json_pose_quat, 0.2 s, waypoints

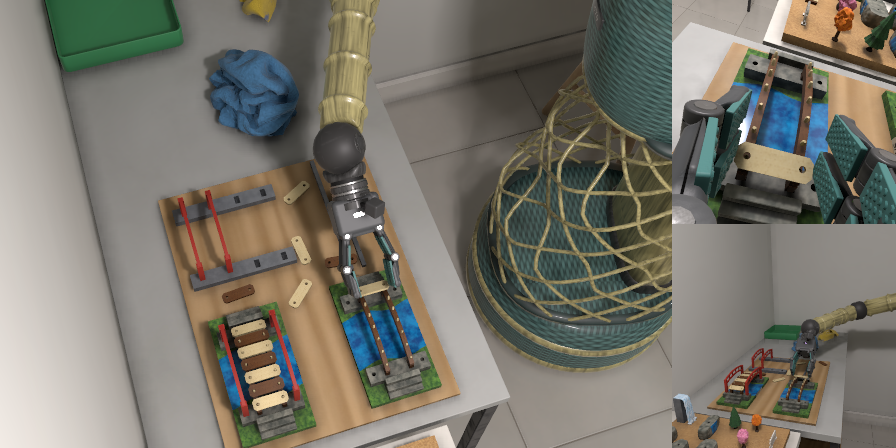R 605 420 895, -23 82 -53, 96 27 0, 57. Camera 710 1081 2299, -3 -48 -88, -100 3 2
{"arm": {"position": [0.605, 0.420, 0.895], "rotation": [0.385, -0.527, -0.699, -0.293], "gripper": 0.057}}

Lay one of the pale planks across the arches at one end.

{"arm": {"position": [0.605, 0.420, 0.891], "gripper": 0.047}}
